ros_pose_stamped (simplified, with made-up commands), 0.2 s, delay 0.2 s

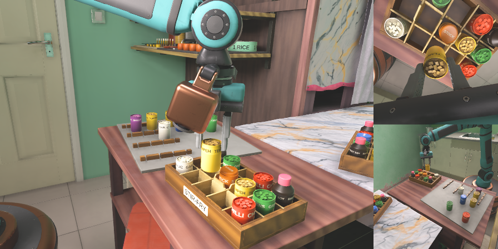R 615 -463 146, 0 0 -100, 75 -66 0, 40. Camera 332 -891 347, 44 84 -31, 89 -46 2
pose: {position: {x: 0.6151, y: -0.4629, z: 0.1455}, orientation: {x: -0.912, y: -0.410, z: -0.001, w: 0.000}}
gripper: {position: 0.0396}

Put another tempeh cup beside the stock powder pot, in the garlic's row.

pose: {position: {x: 0.6132, y: -0.4649, z: 0.1389}, orientation: {x: -0.912, y: -0.410, z: 0.000, w: -0.001}}
gripper: {position: 0.0357}
